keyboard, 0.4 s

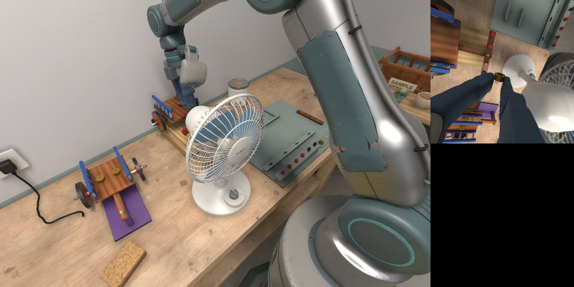R -97 396 587, 16 97 -18, 61 -24 -75, 17. Base. Camera 658, -3 70 71, 100 4 0

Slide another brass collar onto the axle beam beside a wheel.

> a103 f7 s46 i4 e1 j3 x4
